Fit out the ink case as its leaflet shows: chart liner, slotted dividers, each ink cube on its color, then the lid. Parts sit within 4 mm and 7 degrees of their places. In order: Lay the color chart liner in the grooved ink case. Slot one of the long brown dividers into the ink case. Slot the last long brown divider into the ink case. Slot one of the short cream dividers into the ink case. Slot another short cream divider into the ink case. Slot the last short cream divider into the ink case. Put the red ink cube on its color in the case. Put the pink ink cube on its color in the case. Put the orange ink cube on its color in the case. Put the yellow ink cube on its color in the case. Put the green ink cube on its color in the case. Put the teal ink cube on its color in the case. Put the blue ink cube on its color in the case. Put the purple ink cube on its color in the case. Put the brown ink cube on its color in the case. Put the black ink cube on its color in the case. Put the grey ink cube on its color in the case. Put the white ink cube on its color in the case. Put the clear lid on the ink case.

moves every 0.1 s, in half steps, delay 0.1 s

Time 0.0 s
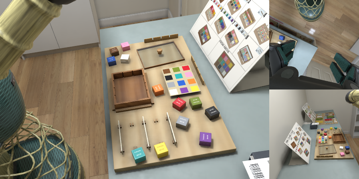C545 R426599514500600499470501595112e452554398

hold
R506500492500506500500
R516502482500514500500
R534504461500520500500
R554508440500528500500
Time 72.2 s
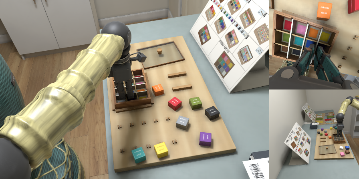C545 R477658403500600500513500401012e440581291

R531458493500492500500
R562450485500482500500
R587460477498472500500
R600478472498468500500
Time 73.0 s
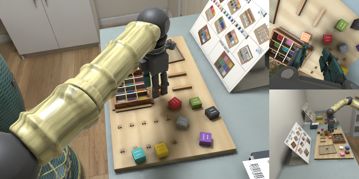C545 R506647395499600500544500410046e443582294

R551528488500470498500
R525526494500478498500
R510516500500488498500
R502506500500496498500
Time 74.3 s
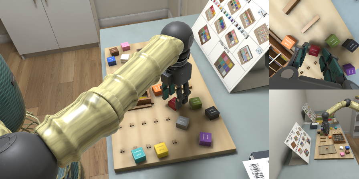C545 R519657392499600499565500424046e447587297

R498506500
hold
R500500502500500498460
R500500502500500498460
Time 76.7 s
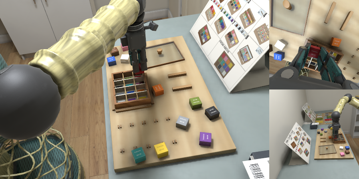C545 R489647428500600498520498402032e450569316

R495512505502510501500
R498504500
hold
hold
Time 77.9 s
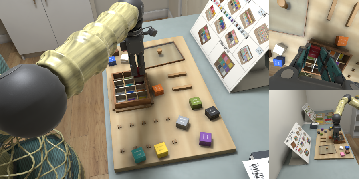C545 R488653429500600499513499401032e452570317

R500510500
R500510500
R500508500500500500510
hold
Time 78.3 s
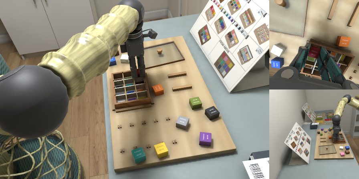C545 R488655429500600499513499401032e453571318

hold
hold
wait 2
R500492502
R497482505500500500503
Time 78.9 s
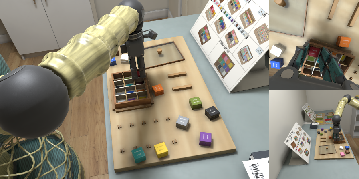C545 R488656429500600499513499401043e453571318

R491470525500498500500
R485460551500496500500
R479466579498494500500
R473476597498492500500
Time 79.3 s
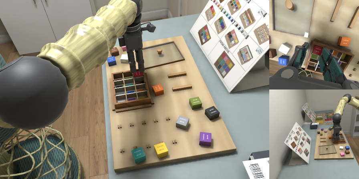C545 R487650434500600499515499401046e453567322

R470488608500490500500
R470496608502490500500e522490593
R471502605502492500500e520496594
R472512601500492500500e518498594
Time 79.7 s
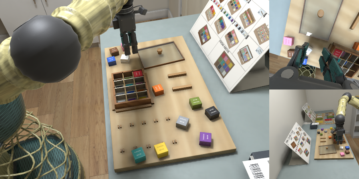C545 R481646456500600498521498402046e457562342

R474522592500492500500
R477528577502492500500
R485528551502492500500
R494522526502494500500
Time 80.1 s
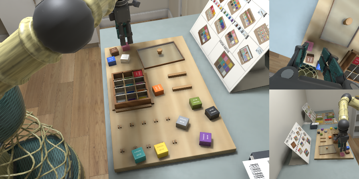C545 R476650476500600498527498404046e461563362

R498514509
R499506502
hold
hold
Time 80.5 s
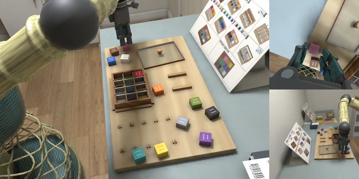C545 R475654480500600499530499405046e462564365

hold
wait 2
R500500498
hold
hold
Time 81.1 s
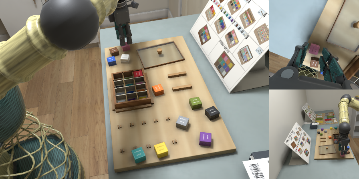C545 R475654480500600499530499405046e462564365

hold
R500510502
R500520500500502502500
R498522500
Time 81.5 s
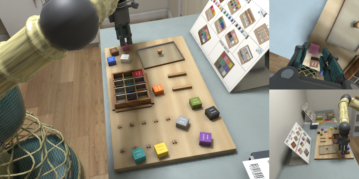C545 R475655480500600499530499405046e462564365

R500518500
R500512500
R500508500
hold
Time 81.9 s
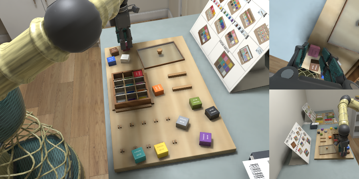C545 R475659480499600499529499404046e463566366

hold
R498500500500500500460
R500500500500500500460
R500500500500500500460
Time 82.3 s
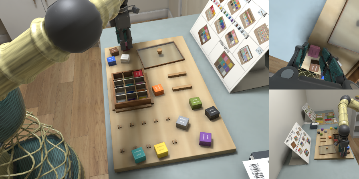C545 R475659480499600499529499404045e463566366

R500500500500500500468
hold
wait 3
R500488502
R499476502
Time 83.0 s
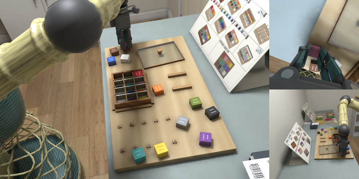C545 R475659479499600499529499404032e463566366

R498460500
R501450494
R509446467500502500500
R515452435500504500500
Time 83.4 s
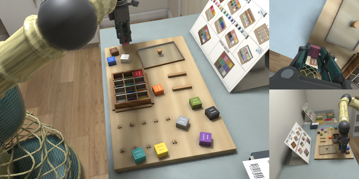C545 R475650478500600499529499404032e461563364

R521464413500504500500
R523476406500506500500
R525486404498508500500e484510407
R524494402498508500500
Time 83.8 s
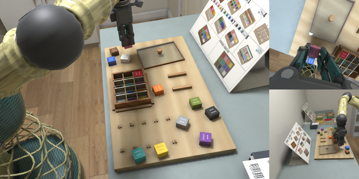C545 R480643460500600500525500403032e457561347

R526500399498506500500
R526502399498506500500
R524506402498506500500
R523514406498506500500
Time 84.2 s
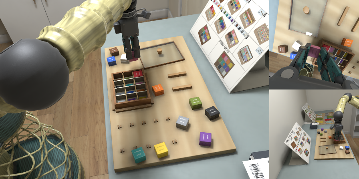C545 R485643438500600500520500402032e453565327

R520520419500508500500
R517524432500508500500e486530442
R510522456498506500500
R507520478
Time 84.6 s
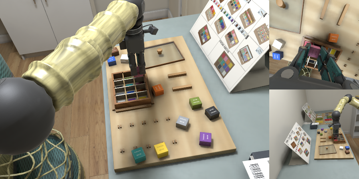C545 R489647421499600500514500401032e448570311

R503512493498502499500
hold
hold
hold
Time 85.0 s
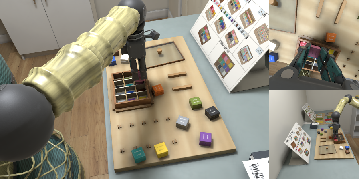C545 R490650419500600499513499401032e448572309

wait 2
R498502500
R498506500
R498508500502500501500
R500508502
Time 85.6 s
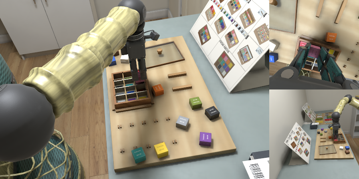C545 R489651419500600499513499401032e448572309

R500508502500500500500
R500508502
R498508500
R498508500
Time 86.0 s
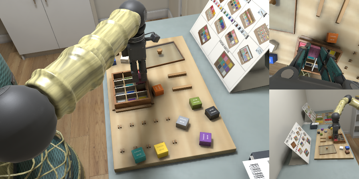C545 R490652419499600500513500401032e449573309

R500510500
R500510500
R498508500
R498508500
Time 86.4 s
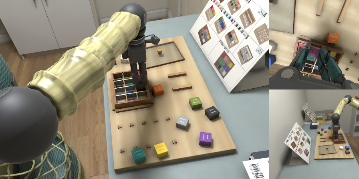C545 R490655419499600500513500401032e449574309

R500508500500500500510
hold
hold
R499498502
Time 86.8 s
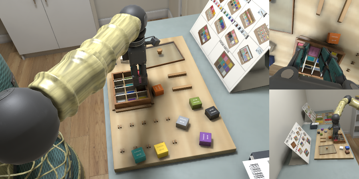C545 R490656419499600500513500401043e449574309

hold
hold
hold
R500492500
R501484498500500500504
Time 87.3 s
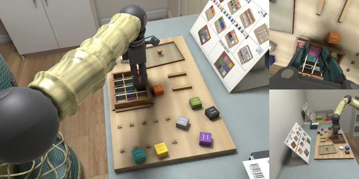C545 R490656419499600500513500401043e449574309

R512474491500496500500
R529470483500492500500
R549478472500490500500
R559492463500488500500
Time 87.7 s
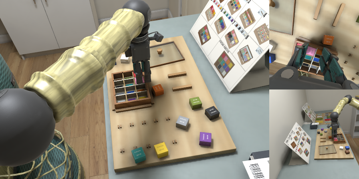C545 R494650417499600500517500401047e448573308

R556506466500486500500
R543516473500486498500
R525518486500488498500
R511514493500492498500
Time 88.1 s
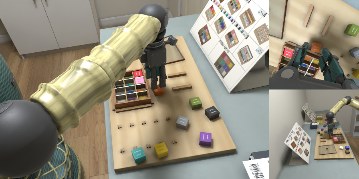C545 R505652410499600500527500404047e448577305

R503508497
R500504500500498500500
hold
hold
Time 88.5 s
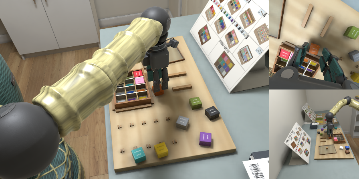C545 R506654409499600500530500405047e449578305

hold
R500510502
R500520502498500499500
R500522500
R498518500e503512497
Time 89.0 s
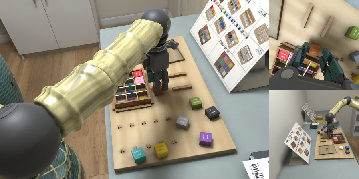C545 R506656409500600499530499405047e449579305

R498512500
R500508500
hold
hold
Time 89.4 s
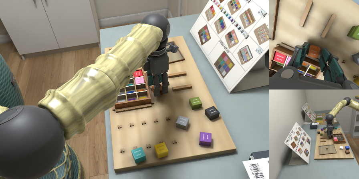C545 R506659409500600499530499405047e450580305

R500498502500500500460
R500498502500500500460
R498500500500500500460
R498500500500500500490
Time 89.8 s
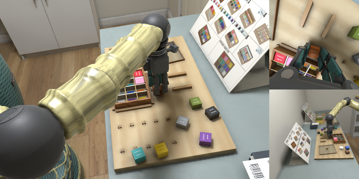C545 R506659409500600499530499405032e450580305

R500500500500500500490
R500500500500500500490
hold
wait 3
R500488502
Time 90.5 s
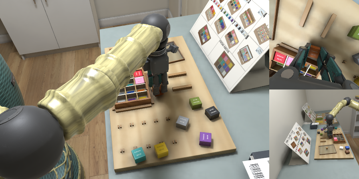C545 R506659409500600499530499405032e450581305

R500476502
R498460500
R492452502500502500500
R470454503500506500500
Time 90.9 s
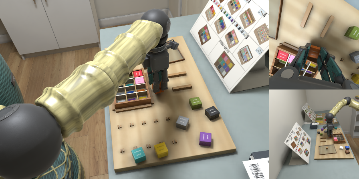C545 R506654409500600499530499405032e449579305

R445464503500510500500
R437482503500514500500
R443500503500518500500
R464514502500518502500
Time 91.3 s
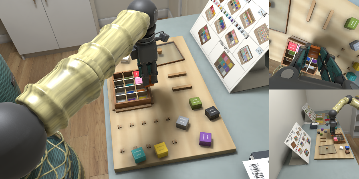C545 R496647409501600499523499403032e445575302

R480514503500514502500
R492510502
hold
hold
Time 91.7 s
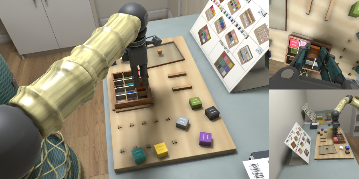C545 R491650410500600500513500401032e444574301

hold
R498502500
R499506502498500500500
R500508502
R500508502
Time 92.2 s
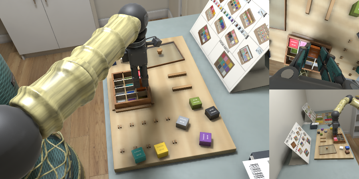C545 R491650410500600499513499401032e444574301

R500508500
R500508500
R500508500e503510497
R498508500
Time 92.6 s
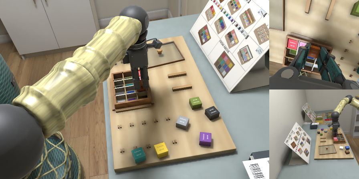C545 R491652410500600499513499401032e445575301

R498510500
R500510502
R500508502
R500508500
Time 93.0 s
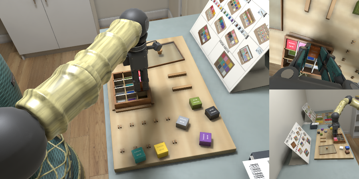C545 R491654410500600499513499401032e445576301

R500506500500500500510
hold
hold
hold
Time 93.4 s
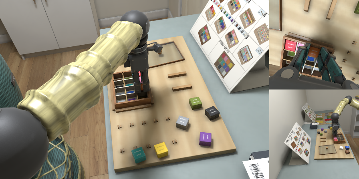C545 R491656410500600499513499401041e446577301

R498500500
hold
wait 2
R500490500
R499482496500500500504
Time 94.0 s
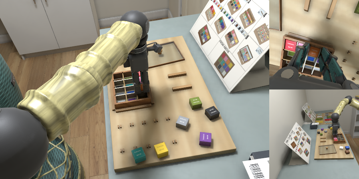C545 R491656410500600499513499401043e446577301

R505470476500498500500
R511464452500496500500
R517468424500494500500
R519476405500494500500
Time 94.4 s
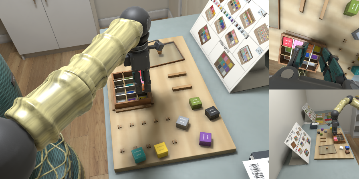C545 R492649402500600499515499401047e442577297

R521484396500494500500
R523492396500494500500e457546430
R521498396498492500500e458550436
R521502396498492500500
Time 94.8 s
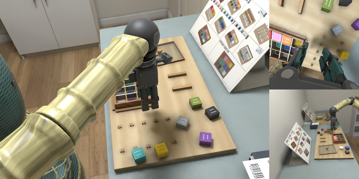C545 R497646380500600500520500402047e432585281

R523508396498494500500
R521514398498494499500
R518522410498492499500
R515524425498492500500
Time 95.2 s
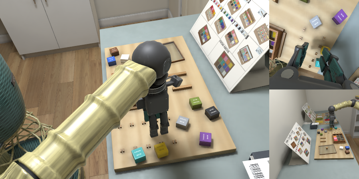C545 R502649358500600500525500403047e423596269

R511524450498494500500
R507522476
R502514491
hold
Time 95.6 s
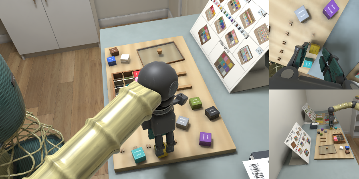C545 R504654348500600500529500404047e418602264

hold
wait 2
R500500502500498500500
R499498502
R499498502
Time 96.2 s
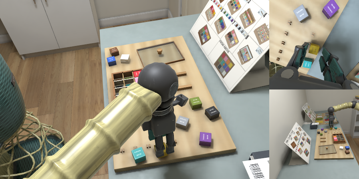C545 R504654348500600499529500404047e418602264

hold
hold
R500510502500502500500
R499518502
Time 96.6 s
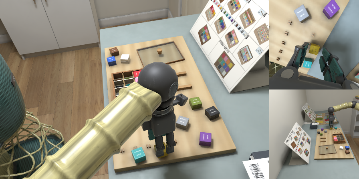C545 R504654348500600499529500404047e418602264

R498520500
R498518500
R499512502
R500508502
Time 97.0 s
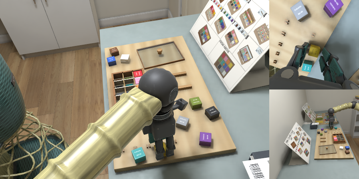C545 R504658348500600499529500404047e418603264

hold
hold
R498498500500500500460
R499498502500500500460
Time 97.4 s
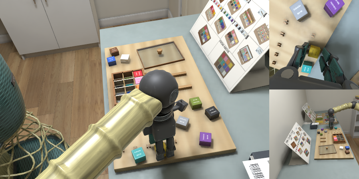C545 R504659348500600499529500404047e418604264

R499500502500500500460
R499500502500500500465
hold
R500500500
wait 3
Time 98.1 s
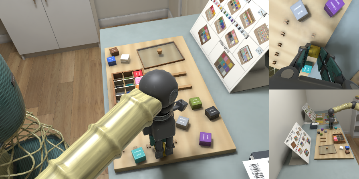C545 R504659348500600500529500404032e418604264

R498488500
R498476500
R499460502
R498448509
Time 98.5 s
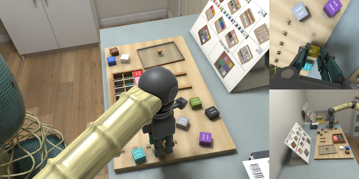C545 R503656348500600500529500404032e418603264

R492444537500502500500
R485446567500504500500e528460530
R480460591498506500500
R477476602500508500500
